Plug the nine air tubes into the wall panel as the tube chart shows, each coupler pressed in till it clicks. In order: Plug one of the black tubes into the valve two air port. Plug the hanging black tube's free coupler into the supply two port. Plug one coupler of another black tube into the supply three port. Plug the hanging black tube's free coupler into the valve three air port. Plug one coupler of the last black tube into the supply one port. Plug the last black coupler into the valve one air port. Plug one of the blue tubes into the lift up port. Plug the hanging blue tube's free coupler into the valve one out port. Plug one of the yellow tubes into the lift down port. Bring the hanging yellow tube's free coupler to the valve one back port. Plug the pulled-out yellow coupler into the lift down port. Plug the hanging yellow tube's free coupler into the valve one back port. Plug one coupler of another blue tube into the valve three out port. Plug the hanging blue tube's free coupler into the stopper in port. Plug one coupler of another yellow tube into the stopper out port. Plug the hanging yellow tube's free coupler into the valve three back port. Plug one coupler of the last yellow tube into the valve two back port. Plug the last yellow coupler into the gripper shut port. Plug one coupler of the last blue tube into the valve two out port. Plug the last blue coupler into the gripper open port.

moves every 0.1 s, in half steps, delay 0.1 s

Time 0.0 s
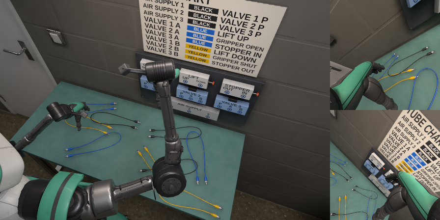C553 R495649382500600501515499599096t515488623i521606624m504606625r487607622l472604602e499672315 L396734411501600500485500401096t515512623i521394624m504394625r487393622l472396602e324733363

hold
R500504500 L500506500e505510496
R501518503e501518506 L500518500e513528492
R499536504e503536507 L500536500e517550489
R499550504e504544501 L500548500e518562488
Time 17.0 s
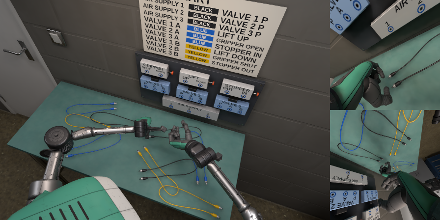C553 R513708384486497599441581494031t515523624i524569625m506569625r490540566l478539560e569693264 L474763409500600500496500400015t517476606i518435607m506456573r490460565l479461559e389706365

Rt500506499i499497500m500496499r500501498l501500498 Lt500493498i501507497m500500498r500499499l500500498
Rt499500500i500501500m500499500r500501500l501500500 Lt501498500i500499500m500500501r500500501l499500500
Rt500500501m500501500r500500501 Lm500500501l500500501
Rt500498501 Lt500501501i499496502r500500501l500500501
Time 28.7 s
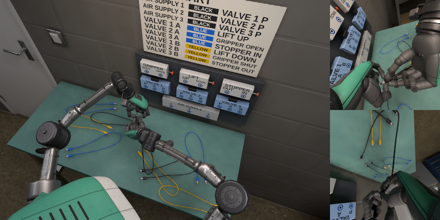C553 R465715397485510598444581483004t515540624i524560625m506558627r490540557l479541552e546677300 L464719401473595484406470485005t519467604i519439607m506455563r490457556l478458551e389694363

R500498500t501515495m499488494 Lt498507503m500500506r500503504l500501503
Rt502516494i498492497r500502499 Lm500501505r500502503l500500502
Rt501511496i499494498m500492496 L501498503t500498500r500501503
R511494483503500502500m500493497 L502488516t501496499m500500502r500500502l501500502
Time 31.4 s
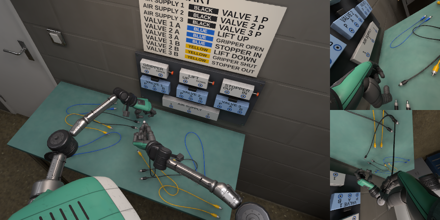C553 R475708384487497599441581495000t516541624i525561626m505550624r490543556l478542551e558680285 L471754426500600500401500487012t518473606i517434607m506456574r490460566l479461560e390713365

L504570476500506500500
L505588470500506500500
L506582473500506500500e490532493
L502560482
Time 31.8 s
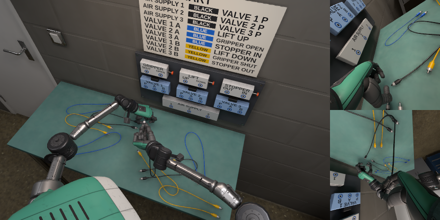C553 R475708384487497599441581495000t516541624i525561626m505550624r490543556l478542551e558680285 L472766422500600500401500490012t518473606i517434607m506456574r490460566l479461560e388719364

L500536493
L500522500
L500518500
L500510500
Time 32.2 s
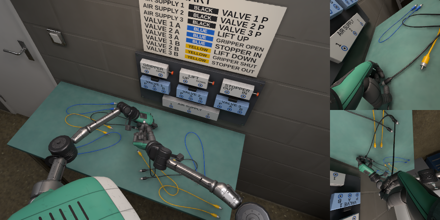C553 R475708384487497599441581495000t516541624i525561626m505550624r490543556l478542551e558680285 L472776420500600500400500491012t518473606i517434607m506456574r490460566l479461560e388723363

Li500499501
hold
Li500499502
Lt500498501i500501502
Lt500495500i500504501
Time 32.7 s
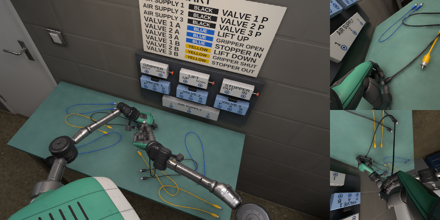C553 R475708384487497599441581495000t516541624i525561626m505550624r490543556l478542551e558680285 L472776420500600500400500491012t518473606i518434607m506456574r490460566l479461560e388723363

Lt500495500
Li500504501
Li501504501
L497504498t500498501
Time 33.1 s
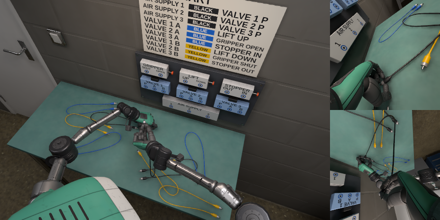C553 R476708384487497599441581495000t516541624i525561626m505550624r490543556l478542551e558680285 L473776420501600500400501491006t518468606i518438607m506456574r490460566l479461560e388723363

L497502498i501504501
Lt500497500i500502501
Lt500500499i500501499
L497504501t500496497i500504497m500500497r500500498l500500498
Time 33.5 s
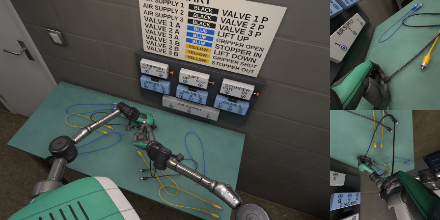C553 R475708384487497599441581495000t516541624i525561626m505550624r490543556l478542551e558680285 L472776420500600500400500491003t518466607i519441608m506456574r490460566l479461560e388723363

Lt501493496i501508496r500500497l501500497
Li501507497m500500497
Lt501492496i501507497m500500497r500500497l501499497
R505502503500502500500 L500500500m500500497r500500497
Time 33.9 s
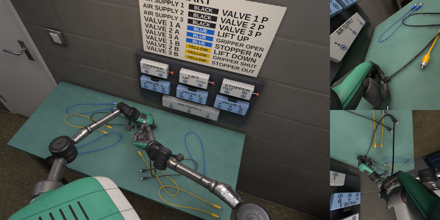C553 R475708384487497599441581495000t516541624i525561626m505550624r490543556l478542551e558680285 L472776420500600500400500491001t518465605i519442606m507456571r490460563l479461557e388723363

R523510513500512500500 L500496500i501507497m500500497l500500498
R545518522497524501500 L500488500m500500497r500500497l500500498
R560522529497532501500 L500474500i501508497m500500497l500500498
R566526534498534499500 L500458500
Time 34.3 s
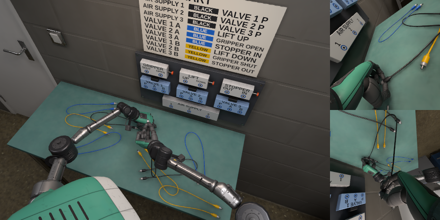C553 R481710386496498600441581499000t516541624i525561626m505550624r490543556l478542551e559682286 L472776420500600500400500491001t518465605i519442607m507456567r491460560l479460554e388723363

R568528535498536499500t501511496m500497499 L500438500m500500497r499499498l500499498
R568526539497538501500e492506519 L493426496499500502500e490462505
R566524548498534499500t501512495i498492497m500497498e487502523 L475426484497498505500
R563520560500528500500t501514495i498491497m500496498 L455432473493496510500t501492497m500499499r500499499l500499499
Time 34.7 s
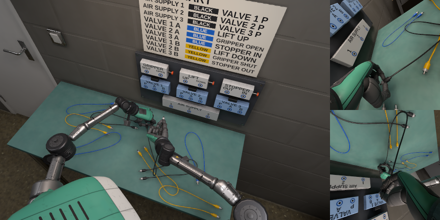C553 R496716394522500598442581513000t516541624i525561626m505550624r490543556l478542551e558684289 L472764420500600500400500491001t518465605i518443607m507456564r490459557l479459552e386717364

R551512579500516500500t501515494i498490497 L446432469491496513500
R540504588500506500500 L443430467491496513500
R531500577 L442430465491496513500r500498499
R519498555500500500500 L442430465491496513500
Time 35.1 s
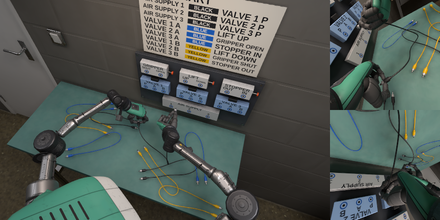C553 R509719410535500594445581520000t516543623i525562626m505549623r490543556l478542551e554686296 L461749413491600496401491489001t517465606i518443607m507455563r490459556l478458551e377710363

R509498527 L442428465491496513500
Rt501513495i497490497 L441428466490496515500e473462490
Rt501509497i498492498m500499500 L442428465490496515500e474462488
L445432467491496513500e477468487
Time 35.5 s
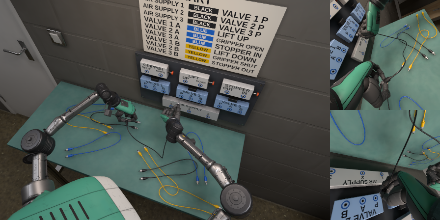C553 R512720417535500594445581521000t516543623i525562626m505549623r490543556l478542551e552687300 L448734406482598490403481486001t517465606i518443607m507455563r490457556l478458551e369703360

Rm500498499 L452440471492498512500
L462454478493498510500
L475472486
L488486492498500503500
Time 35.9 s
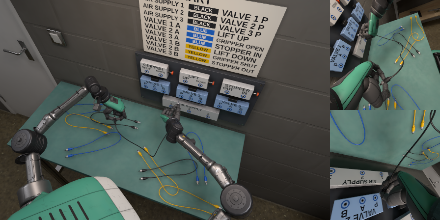C553 R511719417535500594445581521000t516542624i525562626m505549623r490543556l478542551e552687300 L437722400474595485405472485001t517465606i518443607m507455563r490457556l478458551e365698358

L497494498
hold
hold
hold
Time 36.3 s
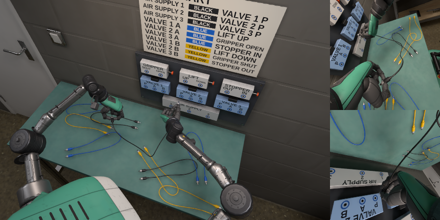C553 R511719417535500594445581520000t516542624i525562626m505549623r490543556l478542551e552687300 L435720399473595484406470485001t517465606i518443607m507455563r490457556l478458551e364697358

hold
hold
hold
hold
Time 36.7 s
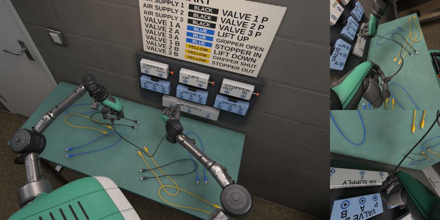C553 R511719417535500594445581520000t516542624i525562626m505549623r490543556l478542551e552687300 L435720399473595484406470485001t517465606i518443607m507455563r490457556l478458551e364697358

hold
L499498497
hold
hold
hold
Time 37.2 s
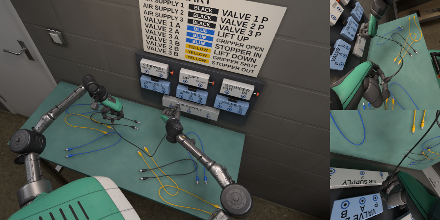C553 R511719417535500594445581520000t516542624i525562626m505549623r490543556l478542551e552687300 L435720399473595484406470485001t517465606i518443607m507455563r490457556l478458551e364697358

R514486523485500505500
R525474542473500509500
R515476539481498507500t501511496i498491497
R501494520t500510496 L500500500
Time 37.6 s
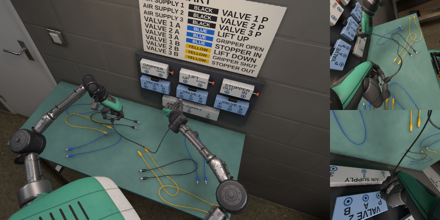C553 R514717422535510593442581513000t516542624i525562626m505549623r490543556l478542551e548684302 L435720399473595484406470485001t517465606i518443607m507455563r490457556l478458551e364697358

R500500512499500502500
R500500512e490498508
R501500510 Lt501493497i502508495
R502498511
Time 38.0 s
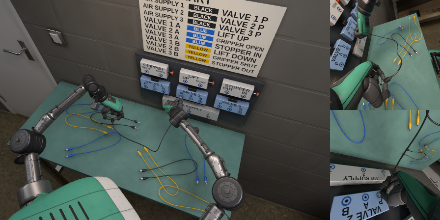C553 R514717425534514593441580510000t516543623i525562626m505549623r490543556l478542551e546684305 L436720399473595484406470485001t517465606i518443607m507455563r490457556l478458551e364697358

R503498509t501512496i497490497m500497499
Rt501513495m500496498
Rt501514495i497489497
Rt501514494
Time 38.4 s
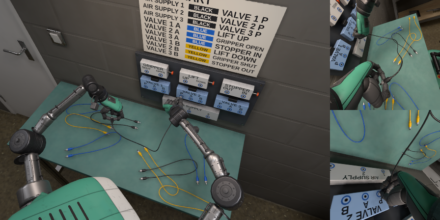C553 R514716426534514593441580510000t516543623i525562626m505549624r490543556l478542551e545684305 L435720398473595484406470485001t517465606i519443607m507455563r490457556l478458551e364697358

R504500505
hold
hold
hold
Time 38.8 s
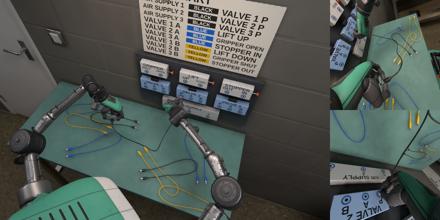C553 R514716426534514593441580510000t516544623i525563626m505549624r490543556l478542551e545684305 L435720399473595484406470485001t517465606i519443607m507455563r490457556l478458551e364697358

hold
R503500502t501513495
R503498499t500505497i498492497m500501499r500499502l500500501
R501502498508502495500t499494500i499497498m501509501r500498506l501498506
R498506496516502494500t499489501i499499499m501513502l501498507
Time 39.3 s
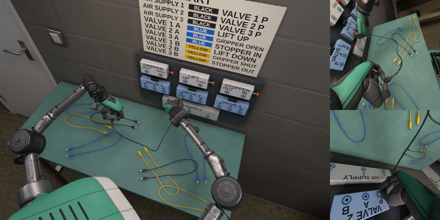C553 R515716426534514593441580510000t516543623i525563626m505549623r490542556l478542551e545684305 L435720399473595484406470485001t517465606i519443607m507455563r490457556l478458551e364697358

R495508492519500493500t499488502m501513503
R494506491516498494500m501512503r500500502l500499503
R493504493509500497500t500497501m501509502r500500502l500500502e502498497
R498500496i499498500m500501500r500500502
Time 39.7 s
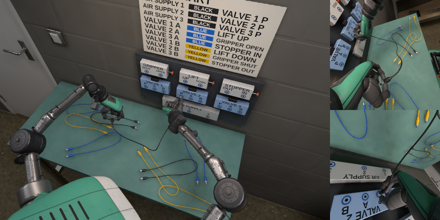C553 R514717425535503594444581518015t515532624i524563626m506561625r490541562l479539558e547685303 L435720399473595484406470485001t517465606i519443607m507455563r490457556l478458551e364697358

Rt500501500m500497500r500500502
Ri500500499m499496499r500500502
Ri500500499
hold
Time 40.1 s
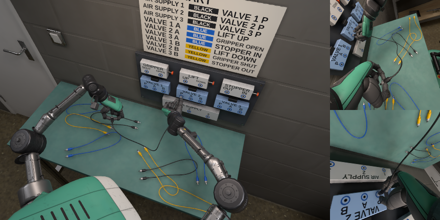C553 R513718425535500594445581521016t515531625i523562625m506563626r490541565l479539560e547684303 L435720399473595484406470485001t517465606i519443607m507455563r490457556l478458551e364698358

Rt500505499i500501500m500496500
Rt500506499m500495500
Ri500501501
Rt500504500i500501500m500495500
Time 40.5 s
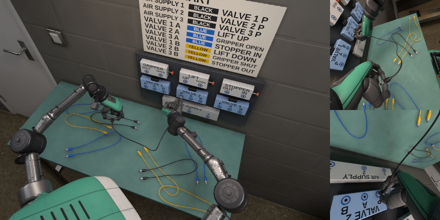C553 R514718425535500594445581521010t515536624i524563625m506558625r490541566l479539560e547684303 L435720399473595484406470485001t517465606i519443607m507455563r490457556l478458551e364698358

Ri500501500m500495500
Rt500503500m500495500
Rt500503500m500495500
Rt500504500m500495500
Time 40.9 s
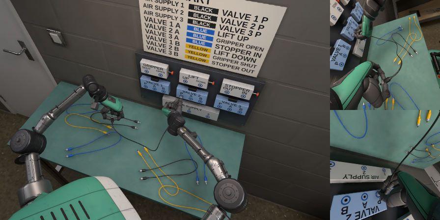C553 R514718424535500594445581521004t515539624i524564625m506553625r490541566l479539560e547684303 L435720399473595484406470485001t517465606i519443607m507455563r490457556l478458551e364698358

Rt500499500m500495500 Lt502492497
Rt500503499i500498500m500498499
R501500503t501507498i500496500m500497498r500500498l500500498
R501500506r500500497
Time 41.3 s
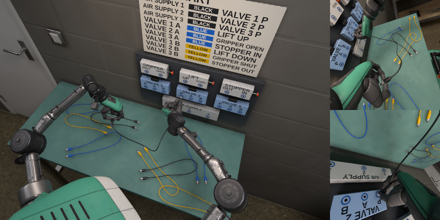C553 R514718424535500594445581521002t515539624i524564625m506549626r490541566l479539560e547684303 L435720399473595484406470485001t518465606i519443607m507455563r490457556l478458551e364698358

R503500507l501500497
R505500510t500507498i499496499r500500497
R505500515t501509497i499495498m500496498r500500497l501500498
R505500515t501510497l500500498
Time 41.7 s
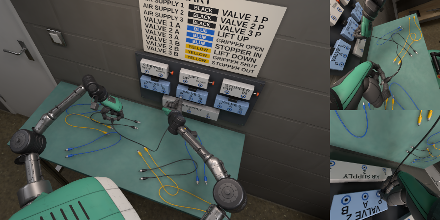C553 R514718426535500594445581521000t515541624i524563626m506549625r490540562l479540556e547684304 L435720399473595484406470485001t518465606i519443607m507455563r490457556l478458551e364698358

R504500512t501511496i499494498m499495497r500500497l500500498
Rt501512495l500500498
Rt501514495i499494498m499494497r500501497l500501498
Rl500501498
Rr499501498l500501498
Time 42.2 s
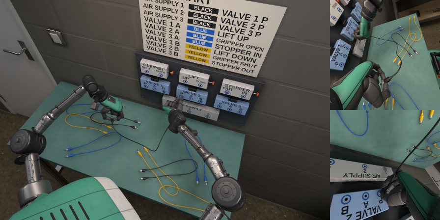C553 R514718427535500594445581521000t515541624i524562625m506548625r491541558l479540553e546685305 L435720398473595484406470485001t518465606i519443607m507455563r490457556l478458551e364698358

Rr499501499
Rl500501499
R502500504t501511496i499494499m500497498
R500500500t501502498i499497499m500504499r500500502l501499503
R499500497t500493500i499499500m500512501r500499507
Rt500490500i499500500m501515501r500499505l500499505
R497498493t501490501m500511501l500499503
